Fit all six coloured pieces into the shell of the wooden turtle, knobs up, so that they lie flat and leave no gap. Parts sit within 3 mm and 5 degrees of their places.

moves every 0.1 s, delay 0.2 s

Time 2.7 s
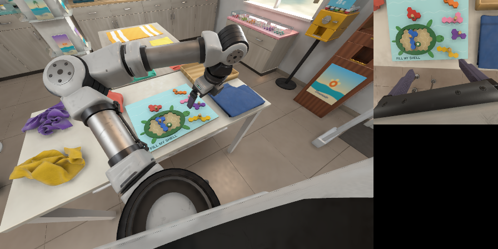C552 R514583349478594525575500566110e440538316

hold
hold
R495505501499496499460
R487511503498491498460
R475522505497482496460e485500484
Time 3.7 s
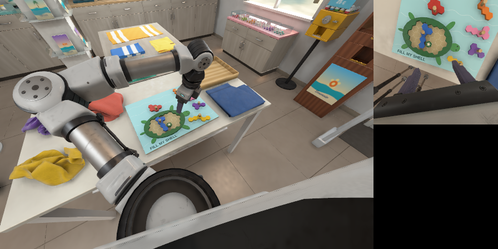C552 R496597353480597510542500591071e429541306

R458537509499470492500
R459537509500470492500
R462534509501472492500
R466529508502476493500
R475521506502483495500
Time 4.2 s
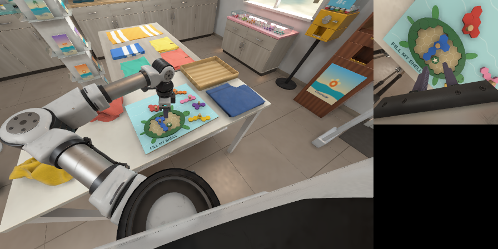C552 R474616358493600499487500599034e417555294

R485513504501489497500
R494507502
R498503501
R500501500
hold
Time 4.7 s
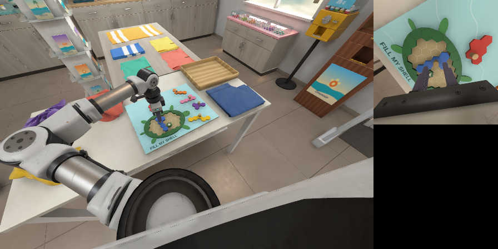C552 R465625361500600500465501594034e413563287

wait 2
R500508500
R500517501
R501519501
R501515500500499500488
R500510500
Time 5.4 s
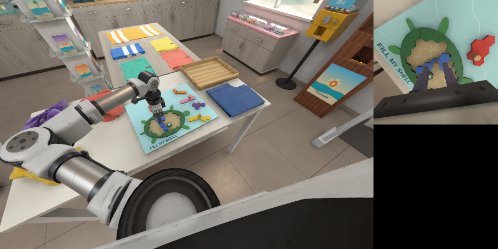C552 R465628361500600500465500594034e412565287

R500505500
R500502500
hold
R500500500500500500478
hold
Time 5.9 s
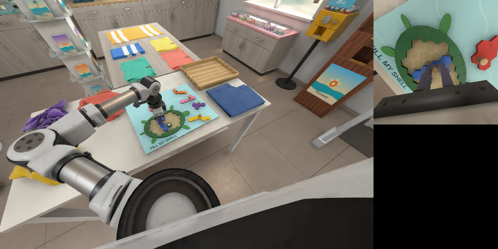C552 R465633361500600500464500593022e413567287

hold
hold
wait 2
R500492500
R500483500500501500500
R502475500500505500500
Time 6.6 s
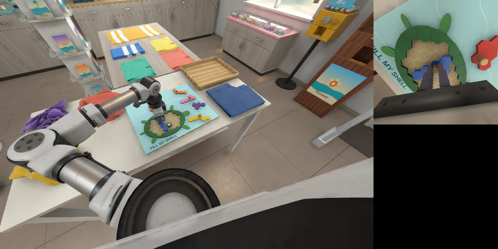C552 R465633361500600500464500593014e413567287

R504472501500511500500
R508478503500520500500
R511488504500529500500
R513496505500534500500
R514499505500536500500
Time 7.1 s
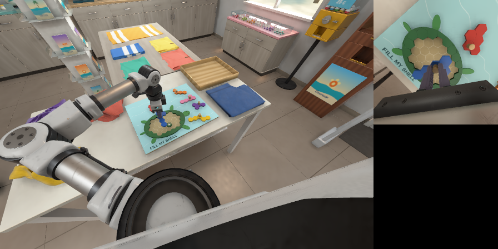C552 R467621361500600500485500599014e413561288

R514500505500536500500e505507512
R514500505500536500500
R514500505500536500500
R514500505500536500500
R514500505500536500500
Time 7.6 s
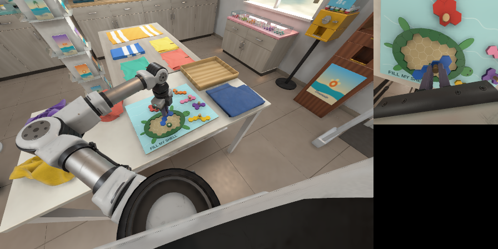C552 R475621364500600500549500587014e416563294

R513500505500535500500
R513500505500533500500
R511501504500529500500
R508507503500521500500
R504514502500513500500
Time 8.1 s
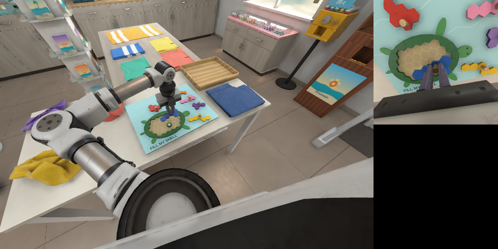C552 R482621366500600500591500542014e419564300

R502518501500506500500
R501518500
R500513500
R500507500
R500503500
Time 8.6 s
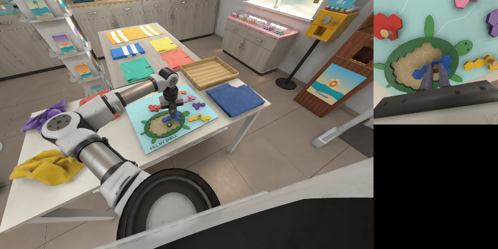C552 R484629367500600500597500526014e421568302

hold
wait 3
R500500500
R500502500
R500503499
R500504499
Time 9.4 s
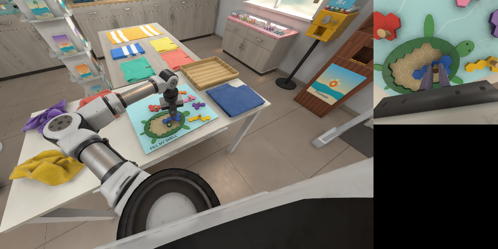C552 R484630367500600500597500526014e421569302

R500505500
R501506500
R501506500
R500506500
R500504500
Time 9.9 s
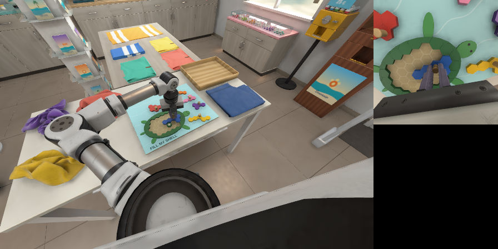C552 R484633367500600500597500526014e421570302

R500502500
hold
hold
R500501500500499500510
R500501500500499500511
R500500500500500500500
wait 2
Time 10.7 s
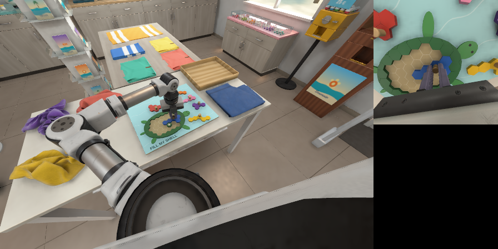C552 R484634367500600500596500527014e421570302

R500499500
R500490500
R501481501500500500509
R504479505500499500500
R508483513500497500500
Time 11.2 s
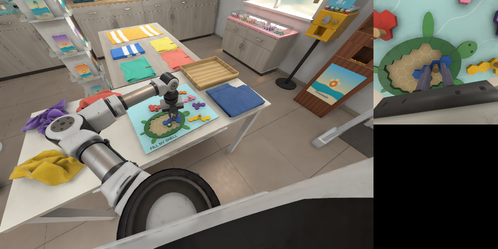C552 R484632367500600500596500526025e421569302

R514489526500495500500
R521492537500492500500
R525496543500491500500e532500537
R526498545500491500500e534503535
R526500545500491500500
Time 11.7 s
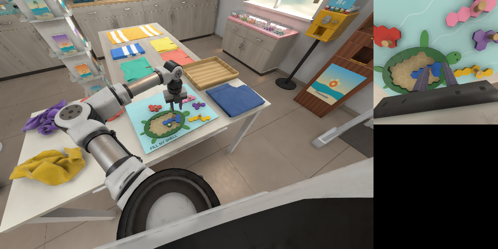C552 R490624377500600500594500533034e428565311

R526500545501490500500
R524501542501491500500
R521501537501492500500
R515504526501495500500
R509507516501497500500
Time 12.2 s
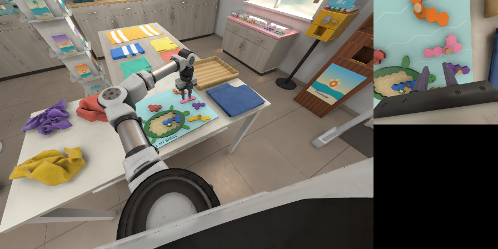C552 R503623400500600499587500549034e448566329

R503507508
R501506503
hold
hold
hold
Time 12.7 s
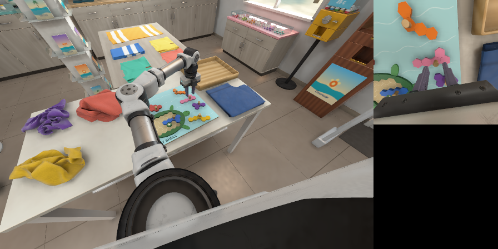C552 R508626408500600500585500553034e457567333

R499507501
R500513501
R500516501
R500513500500499500488
R500509500
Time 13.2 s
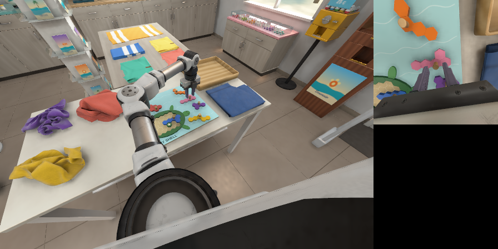C552 R508630408500600500585500553034e457569333

R500506500500500500500
hold
hold
R500500500500500500478
hold
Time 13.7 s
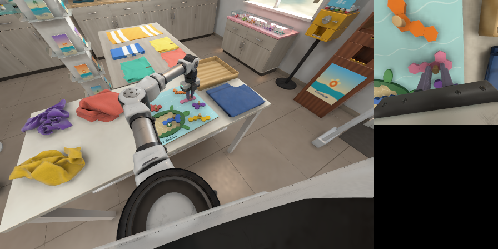C552 R508634408500600500584500554022e457571334

hold
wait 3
R500492500
R500483499
R498474493
R494471486
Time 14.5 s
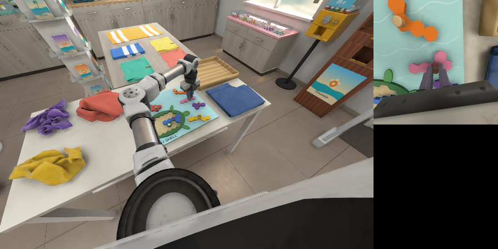C552 R508633408500600500584500554014e457570333

R488477473500499500500
R483487460500498500500
R480495453500498500500
R479499451499498500500
R479501450499497500500
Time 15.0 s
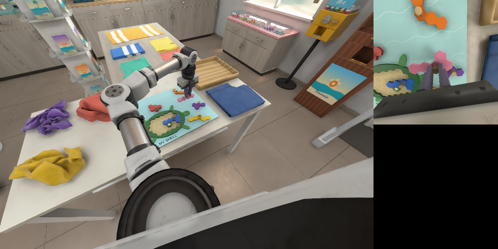C552 R503621397500600501584500555014e446564327

R479501450e464503464
R479500450499498500500
R479500451499498500500
R481501454499498500500
R483502460499498500500
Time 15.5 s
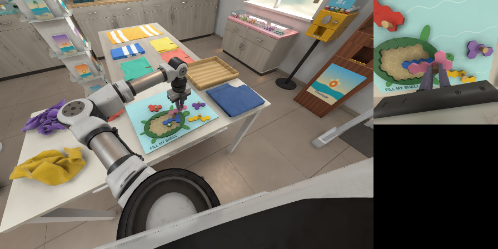C552 R492621372500600501581500558014e426564309

R488508471
R492515482499499500500
R496519492
R499518498
R500513500
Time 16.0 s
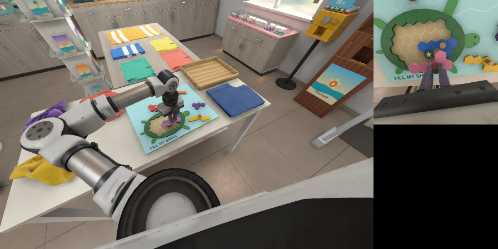C552 R484624354500600500580500560014e416565294

R500507500
R500503500
hold
hold
hold
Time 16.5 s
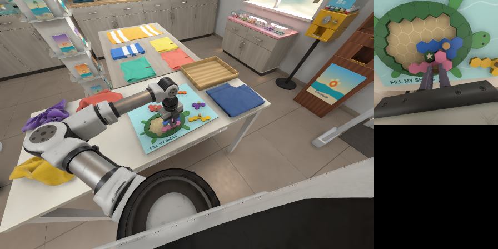C552 R484630353500600500579500561014e416568294

hold
R500501500
R500502500
R500503500
R500504500
R500505500
R500506500
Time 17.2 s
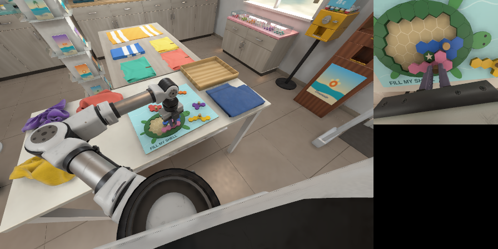C552 R484631353500600500579500561014e416568294

R500506500
R500506500
R500504500
R500502500
hold
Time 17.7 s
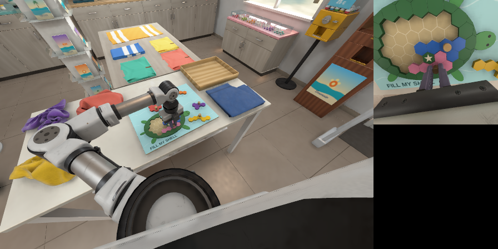C552 R484634353500600500579500561014e416570294

hold
R500501500500500500510
hold
R500500500
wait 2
R500498500
R500489500
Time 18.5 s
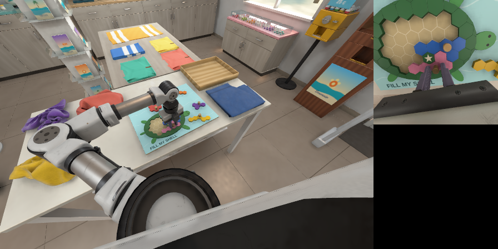C552 R484634353500600500579500561024e416570294

R501480500500500500510
R505480502
R512484506
R523489511
R533492516e521499533
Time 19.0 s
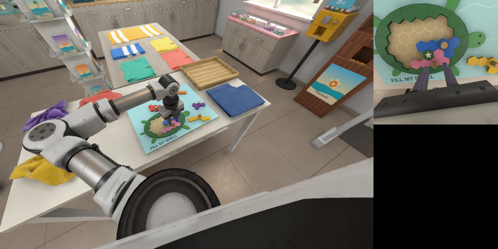C552 R485627354500600500579500561034e416567295

R539496518
R541498520
R541499520
R540500519
R537500517
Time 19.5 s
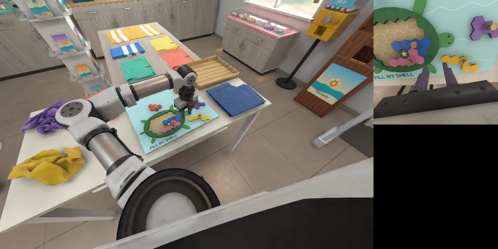C552 R504622362499600499579501561034e427564310

R533501515
R524504511501500499500
R514506507
R506507503
R502505501
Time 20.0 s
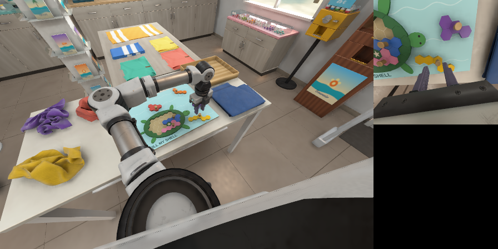C552 R520624369500600500579500561034e441564324

R500503501
hold
R500500500
hold
R500501500
R500506499
R500512499
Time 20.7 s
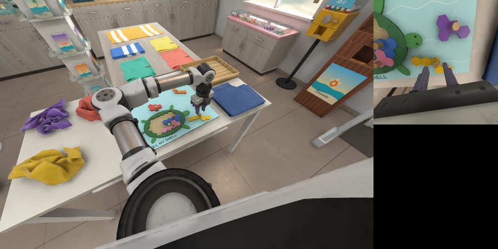C552 R521625370500600500579500561034e443565325

R500515499
R499514500500500500488
R500510500
R500506500
hold
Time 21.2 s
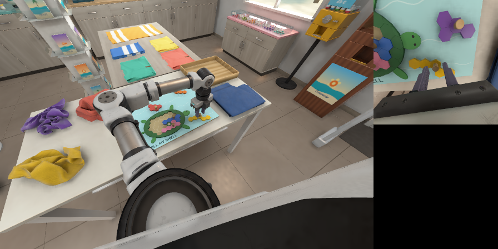C552 R521631370500600500579500561034e442568325

hold
R500500500500500500478
hold
hold
hold
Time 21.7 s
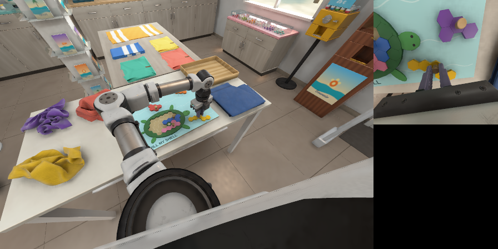C552 R521633370500600500579500561015e442568325

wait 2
R500492500
R499483500500499500500
R497475500500495500500
R494472499500489500500
R488478498500479500500
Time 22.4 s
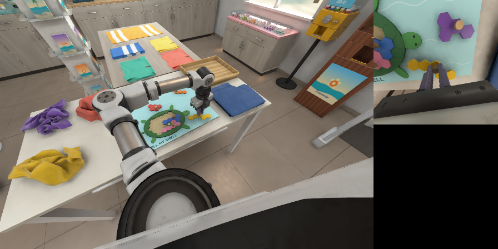C552 R521628370500600500579500562014e442567325

R483488497500471500500
R479496497499466500500
R479499497499464500500
R479500497500463500500
R478500497500463500500
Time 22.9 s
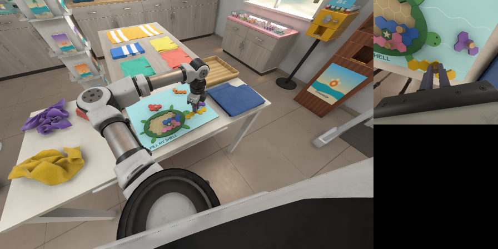C552 R513620369500600500542500591014e438561321

R478500497500463500500e486501486
R479500497500464500500e488499487
R479500497500464500500e488496486
R479500497500463500500e488497486
R479500497500463500500
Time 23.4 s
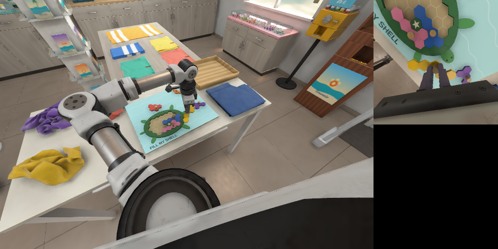C552 R502620367500600500477500597014e430560313

R479500497500463500500
R478500497500463500500
R478500497500464500500
R479500497500464500500
R479500497500463500500
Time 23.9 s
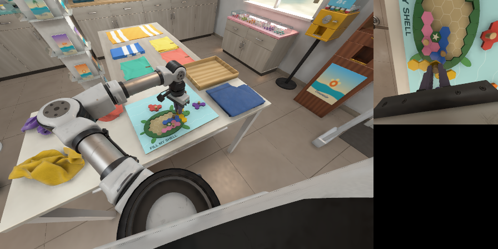C552 R490621366500600500421500561014e424559306

R479500497500463500500
R479500497500463500500
R478500497500463500500
R478500497500464500500
R479499497500464500500
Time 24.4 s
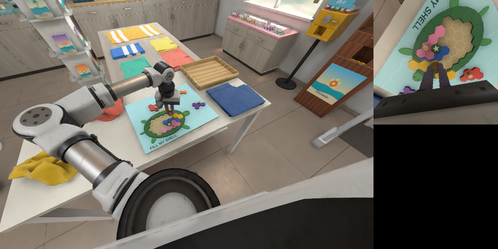C552 R479621365500600500400500498014e419556298

R480499497500464500500
R481500498500466500500
R483501498500470500500
R487508498500479500500
R492515499500487500500
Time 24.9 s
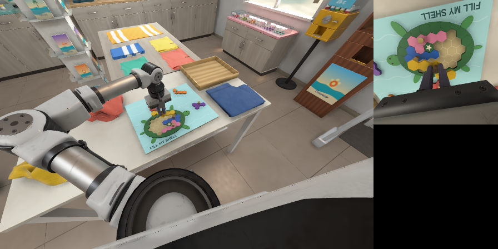C552 R469621363500600500421500439014e416553291

R497518500500494500500e498512500
R499517500
R500513500
R500507500
R501503500
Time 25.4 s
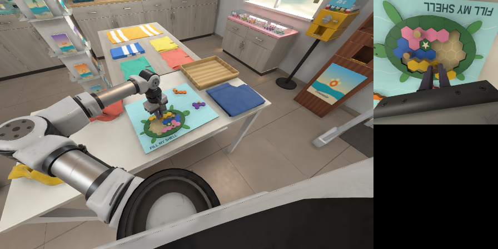C552 R465628363500600500433500426014e414556289

hold
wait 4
R500501500
R500503501
R500505501
R500505500
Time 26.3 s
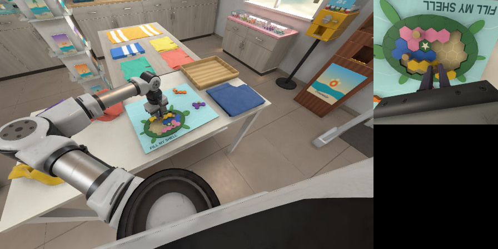C552 R466629363500600500433500426014e414557289

R500505500
R500506500
R500506500
R500504500
hold
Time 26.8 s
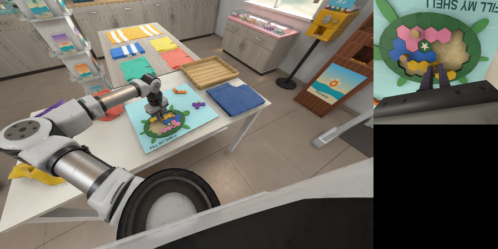C552 R466632363500600500433500426014e414559290

hold
R500501500500500500510
R500500500500500500511
hold
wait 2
R500498499
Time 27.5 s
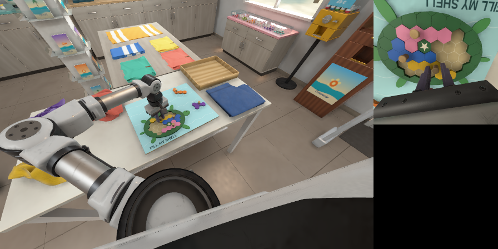C552 R466633363500600500433500426025e414559290

R500490499
R499481501500500500509
R497479506
R495483513
R490488525
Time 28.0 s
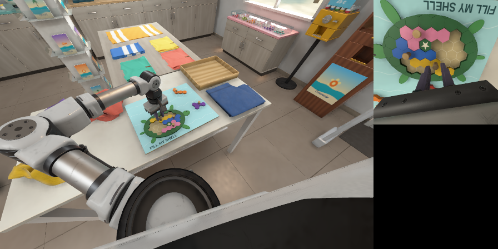C552 R465627363500600500433500426025e414557289

R485492535
R483496538
R485500535
R488504526
R493507516
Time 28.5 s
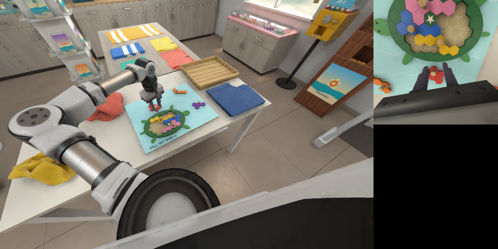C552 R459623379500600500433500426034e419556297

R497507508
R499505503
R500503500
hold
hold
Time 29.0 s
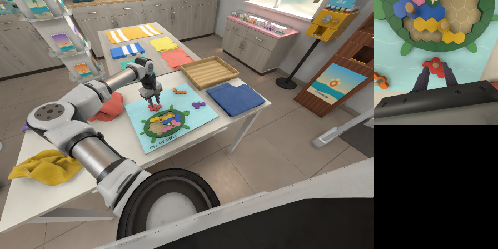C552 R457625385500600500432500426034e421558302

hold
R499506501
R499513501
R500516501
R500514500500500500488
R500509500
